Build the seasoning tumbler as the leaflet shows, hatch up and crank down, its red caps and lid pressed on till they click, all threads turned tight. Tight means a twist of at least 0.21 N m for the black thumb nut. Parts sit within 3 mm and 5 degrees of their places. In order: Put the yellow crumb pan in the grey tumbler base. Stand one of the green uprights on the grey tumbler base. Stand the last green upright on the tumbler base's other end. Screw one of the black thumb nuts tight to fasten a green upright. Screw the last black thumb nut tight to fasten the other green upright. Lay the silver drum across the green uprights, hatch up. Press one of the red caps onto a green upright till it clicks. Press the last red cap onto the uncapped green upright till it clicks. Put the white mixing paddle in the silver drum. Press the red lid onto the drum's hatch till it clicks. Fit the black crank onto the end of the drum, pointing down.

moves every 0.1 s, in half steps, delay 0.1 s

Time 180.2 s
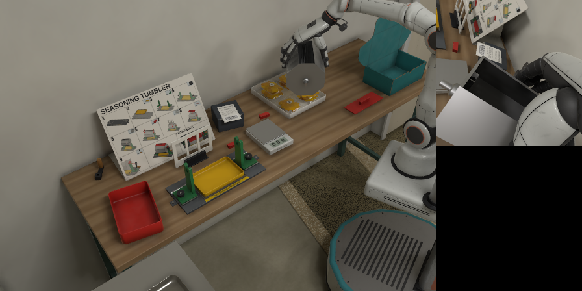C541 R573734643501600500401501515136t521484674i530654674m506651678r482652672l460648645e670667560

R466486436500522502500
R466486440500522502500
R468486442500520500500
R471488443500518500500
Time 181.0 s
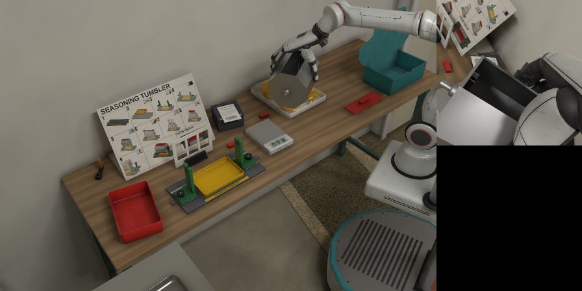C541 R559731619501600500411501545136t521484674i530654674m506651678r482652672l460648645e679667553

R468492442500516502500
R468492440500518500500
R466492436500518500500
R463494432500518500500
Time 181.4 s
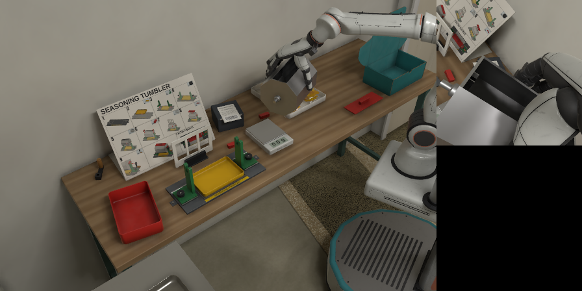C541 R553730608500600501417500555136t521484674i530654674m506651678r483652672l460648645e680667554

R460496426498518500500
R456500421498518500500
R455500419498518500500
R458504423500516500500
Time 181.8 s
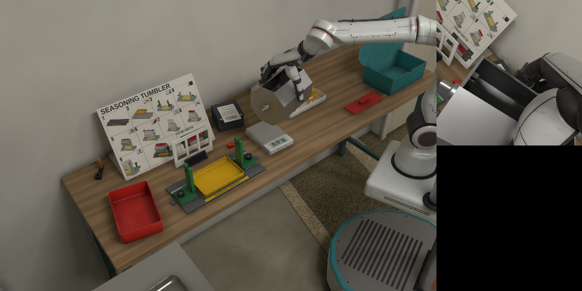C541 R543730593500600500426500567136t521484674i530654674m506651678r483652672l460648645e676667557

R463506432500512500500t497536504i499474506r500490502
R471510443498508500500
R481510460498506500500
R491504479
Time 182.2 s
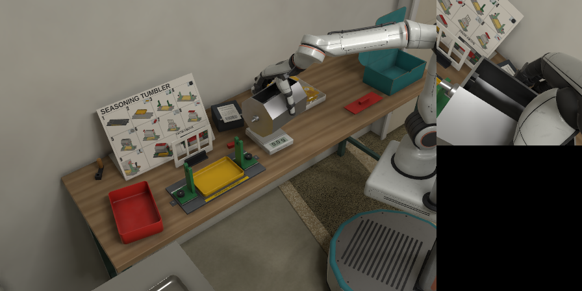C541 R535733579500600501433500574136t521483674i530653674m506651678r482651672l460648645e666667557

hold
hold
hold
hold
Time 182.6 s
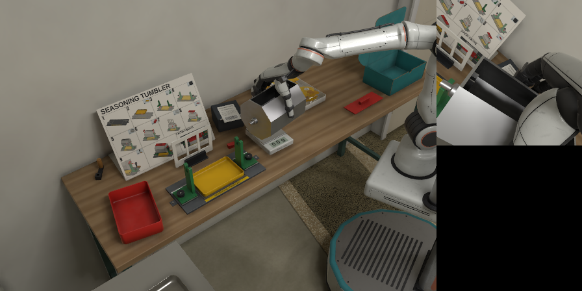C541 R535734578500600500433500574136t521483674i530653674m506651678r482651672l460648645e665667557

B500501500
B502507498
R499496496500502500500 B506518496
B509530493
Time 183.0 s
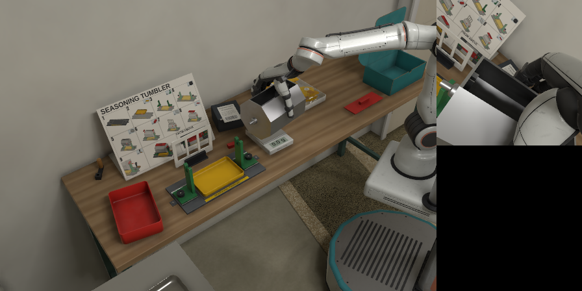C541 R533733577500600500434500575136t521483674i530653674m506651678r482651672l460648645e662667555

Rt497535504m500480502 B512540491
B515548489
R502492498502500500500 B517555487
R499496496 B518558486
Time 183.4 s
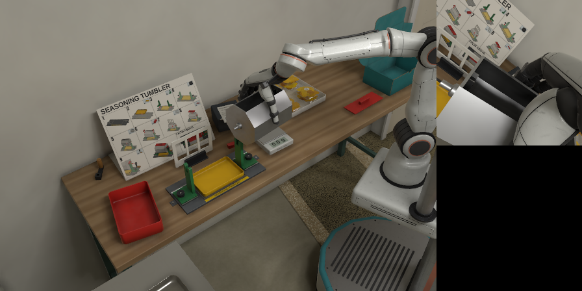C541 R519734570500600500436500577136t521483674i530653674m506651678r482651672l460648645e651667547

B519561486
B519560486
B519559486
B518556487
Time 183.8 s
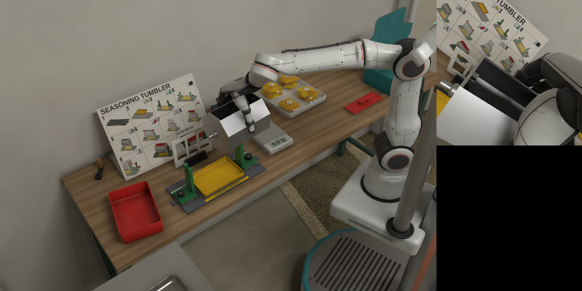C541 R498734560500600500439500579136t521483674i530653674m505651678r482651672l460648645e629667531

B515549489
B512541491
B509533493
B507521495
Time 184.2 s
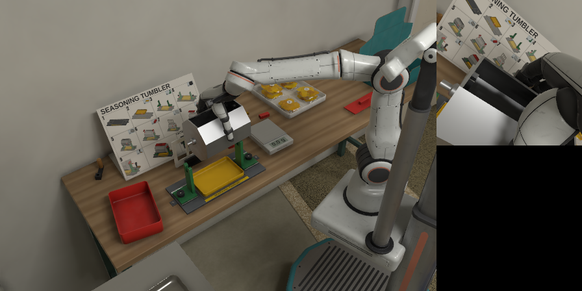C541 R479734551500600501442500581136t521483674i530653674m506651678r482651672l461648645e607667518

B504510497
hold
Rt496534504r501490502
hold
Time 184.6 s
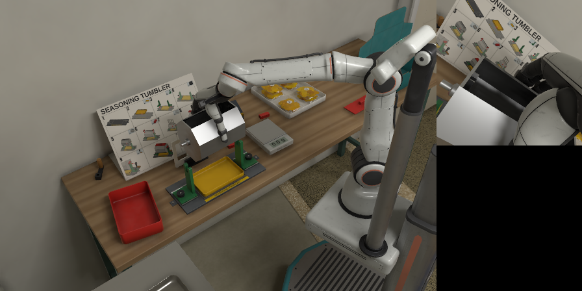C541 R478734552500600500442500582136t521483674i530653674m505651678r482651672l460648645e604667517

hold
hold
hold
hold
R506512499
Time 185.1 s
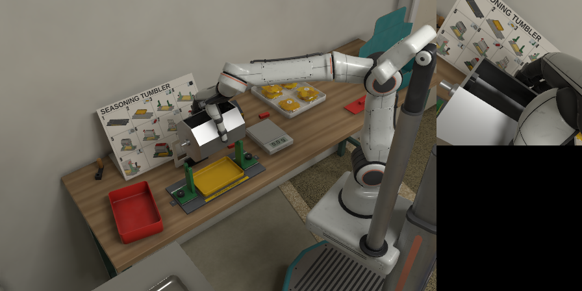C541 R477734551500600500442500582136t521483674i530653674m506651678r482651672l460648645e604667517

R506526497500498500500
R506520497
hold
R504492499
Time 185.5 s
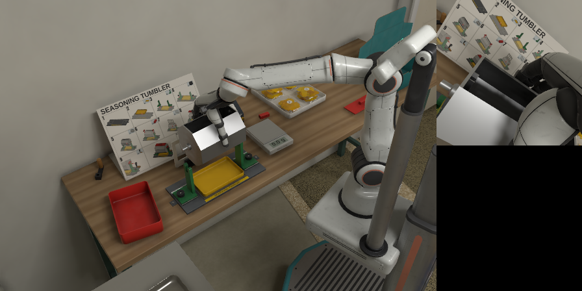C541 R478739551500600500442500581136t521483674i530653674m506651678r482651672l460648645e604667517

hold
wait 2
R504492501t496533504m501480502
R506492503
hold
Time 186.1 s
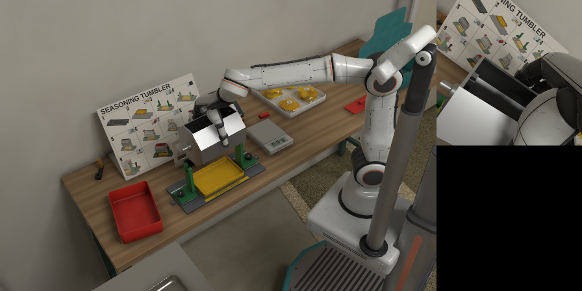C541 R478738551500600500442500581136t521483674i530653674m506651678r482651672l460648645e605667517

hold
R502494502
hold
R502498502
R502510500
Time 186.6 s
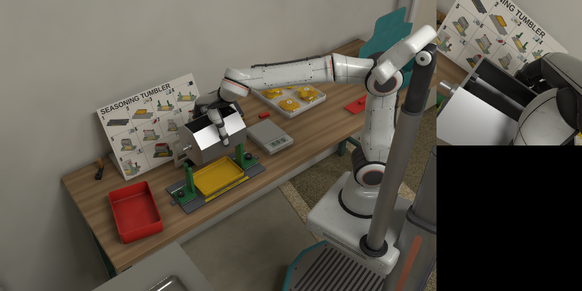C541 R478739551500600500442500581136t521483674i530653674m506651678r482651672l460648645e605667517

R502526500
R502538500
R502542500500502502500
R502540500
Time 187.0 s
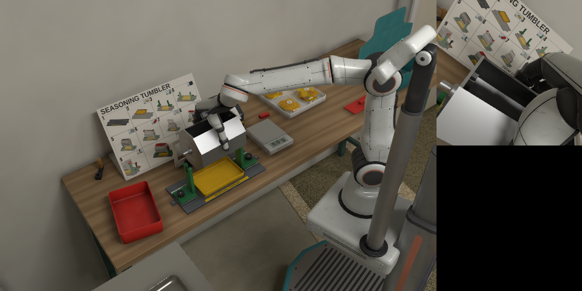C541 R478746551500600500442500581136t521483674i530653674m506651678r482651672l460648645e603667517

R502536500
R502528502
R502518502
R504506501
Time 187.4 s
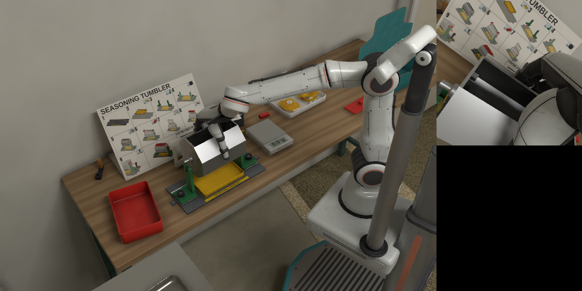C541 R478754551500600500442500582136t521483674i530653674m506651678r482651672l460648645e602667517

R504496499
hold
hold
hold
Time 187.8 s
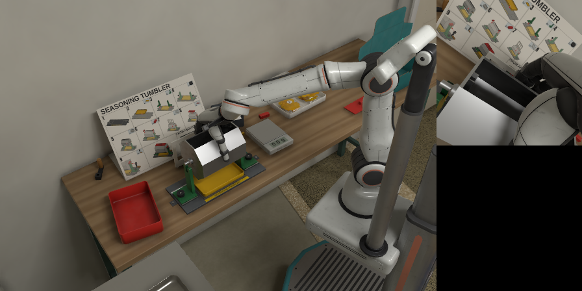C541 R478756551500600500442500582136t521483674i530653674m506651678r482651672l460648645e602667517

R504496499
R504500499
R504502499
R502504500
R502504502t497533504r501489503
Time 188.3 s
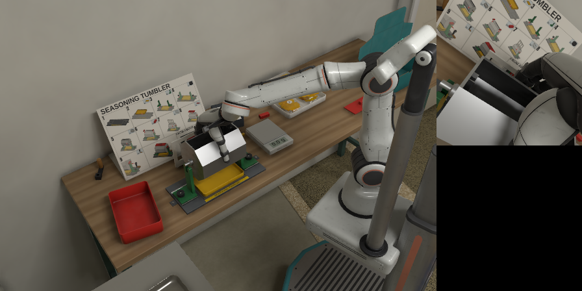C541 R478758551500600500442500582136t521483674i530653674m506651678r482651672l460648645e601667517

R504504501
R504502501
R504502499
R502504500
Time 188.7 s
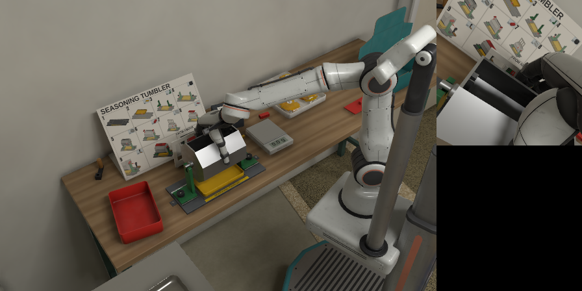C541 R478760551500600500442500582136t521483674i530652674m506651678r482651672l460648645e601667517

R502506502
R502504502
R502504502
R502504502
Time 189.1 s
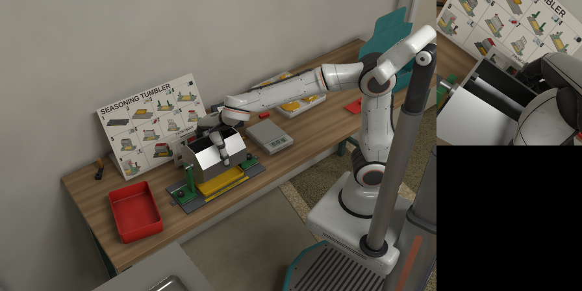C541 R478762551500600500442500582136t522483674i530652674m506650678r482651673l460648645e600667517

R502504502
R502504502
R502504502
hold
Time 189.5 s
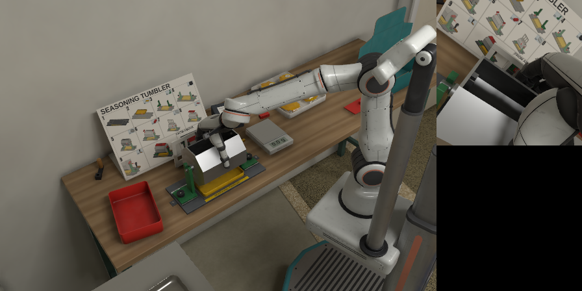C541 R478765551500600500442500582136t521483674i530652674m506650678r482650673l460648645e599667517

hold
R502498502t497521504i500484505m500487502r500493502
Rt499505501i500496501m500497500r500498501
Rt500499500i500501500m500501500r500501500l500501500
Rt500499500i500501499m500502499r500502499l500502499
R502498500498500500500t500499501i500502499m500502499r500502498l500502498
Rt500500501i500502498m500503498r500503498l500503498
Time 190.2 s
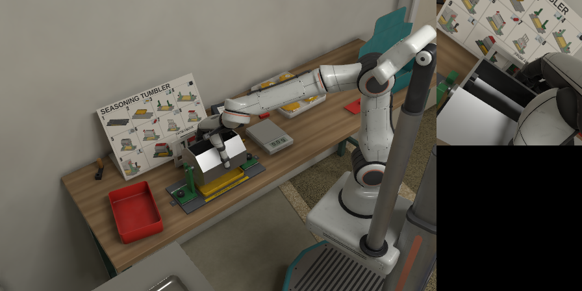C541 R478764551500600500442500582136t521479673i530654674m506652677r482652672l461649645e599667517

Rt500496498i500507495m500506496r500506496l500506496
Rt500494497m500504497r500504498l499508495
R504500501t500498498i500504498m500501499r500501499l499505497
Rt500501500i500499501m500498501l499500500
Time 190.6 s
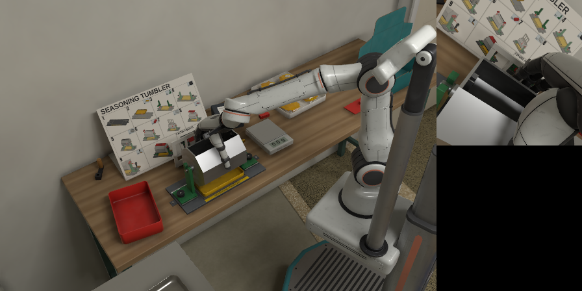C541 R478764551500600500442500582136t522476672i530660669m506657674r482657669l461653642e599667517

Rt500503501i500497503l500498501
Ri500496503l500498501
Ri500495503
hold
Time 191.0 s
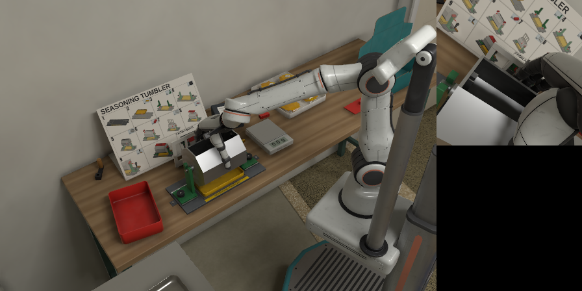C541 R478765551500600500442500582136t522478672i530658672m506655675r482656669l460652642e600667517

R502494500
R502478500i500499501
R502462500
R502450502
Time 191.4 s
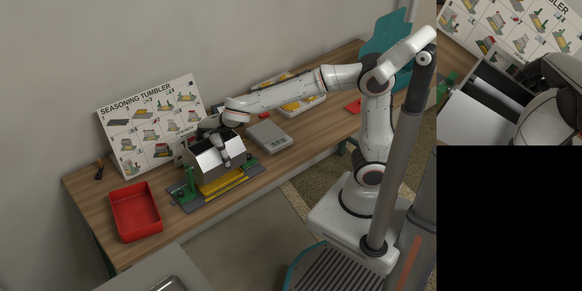C541 R478762551500600500442500582136t522478672i530655674m506655675r482656669l460652642e601667517

R502444502
R502438502
R502440500
R502444500
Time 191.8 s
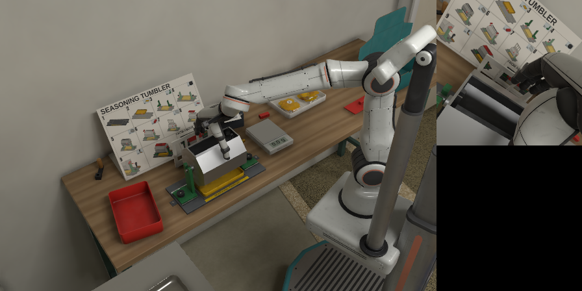C541 R478751551499600500442500582136t522478672i530655674m506655675r482656669l460652642e603667517

R502450502
R502458502
R502468500
R502484500
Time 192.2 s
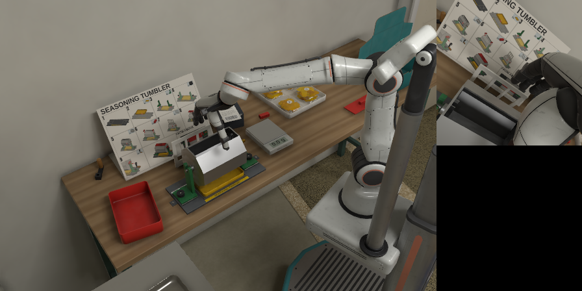C541 R478740551500600500443500582136t522478672i530655674m506655675r482656669l460652642e604667517

R502494502
hold
hold
hold
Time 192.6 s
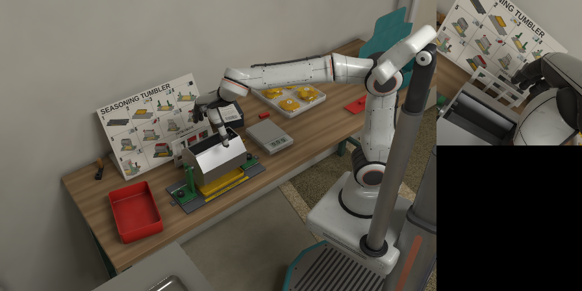C541 R478738551500600500443500582136t522478672i530655674m506655675r482656669l460652642e604667517

Rt500501501i499499501m500486501r500494502
Rt500503502i496497501m500443489r500465501l501483508
Rt500505503i493495502m502417459r502416475l506436506
Rt500505502i493495501m503429438r503412438l510408473
Rm503466450r503444431l507427440
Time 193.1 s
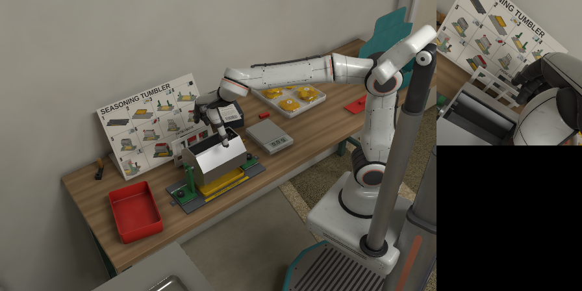C541 R478738551500600500443500582114t521481674i524651675m506581649r484590658l464607652e604667517

Rr501484457l503471442
Rm500497490r501499482l501497468
Rm501499493
Rr501501495l501499496
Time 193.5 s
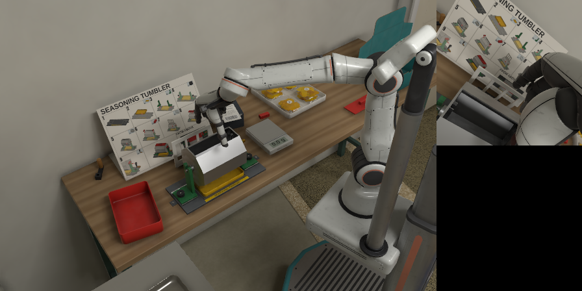C541 R478738551500600500443500582100t522484675i521649676m508562609r485557598l469556588e604667517

Rt500505501i500497501l500500498
R514496518500504502500t500510502i500486502r500500498
R534492546501514506500t500515502i500481502
R553488572500524512500i500484501
